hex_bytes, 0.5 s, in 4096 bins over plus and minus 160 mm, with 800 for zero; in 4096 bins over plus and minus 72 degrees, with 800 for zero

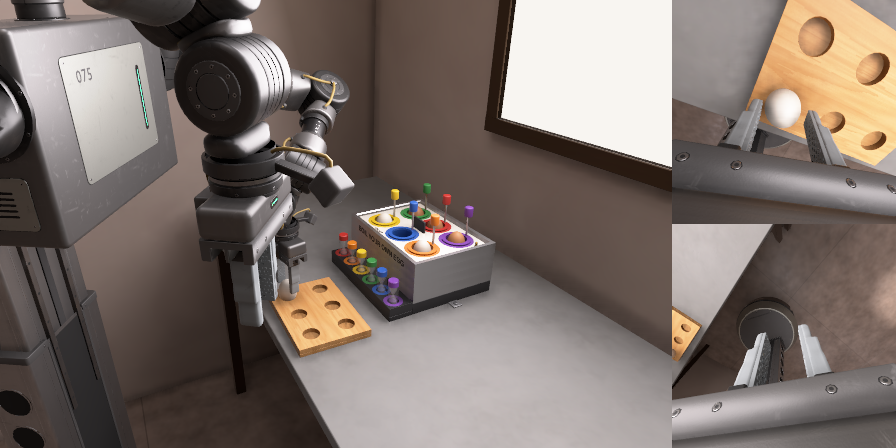R -80 273 402, 0 100 0, -20 0 -98, 33. L -121 600 954, 0 100 0, 59 0 -81, 49. Base. Camera 1459, -1 43 90, 100 2 0

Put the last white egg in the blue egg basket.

800800800800800800B387FB7F981A800800800984800800800
